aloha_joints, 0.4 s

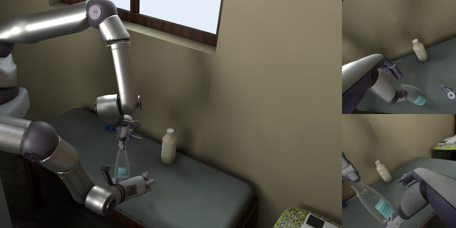R joints -12 104 72 -67 -43 70, 486 222 88, -43 73 -53, 87 49 -2, 106, tips 16 -13 136, 28 115 137, 6 116 138, -18 116 134. L joints 2 63 99 104 -60 -19, 438 283 197, 0 0 -100, 10 -99 0, 37, tips 16 -24 137, 25 -78 138, 5 -77 138, -14 -76 134. Camera 832 -688 989, -19 82 -53, 96 27 7
[0.028, 1.092, 1.729, 1.809, -1.042, -0.327, 0.35, 0.016, -0.024, 0.137, 0.025, -0.078, 0.138, 0.005, -0.077, 0.138, -0.014, -0.076, 0.134, -0.217, 1.815, 1.252, -1.163, -0.745, 1.226, 1.00, 0.016, -0.013, 0.136, 0.028, 0.115, 0.137, 0.006, 0.116, 0.138, -0.018, 0.116, 0.134]

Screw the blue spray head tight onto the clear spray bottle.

[0.017, 1.048, 1.748, 1.834, -1.052, -0.353, 0.38, 0.016, -0.024, 0.137, 0.025, -0.080, 0.138, 0.005, -0.079, 0.138, -0.015, -0.080, 0.134, -0.218, 1.815, 1.252, -1.162, -0.745, 1.226, 1.00, 0.016, -0.013, 0.136, 0.029, 0.114, 0.137, 0.005, 0.116, 0.138, -0.018, 0.116, 0.134]
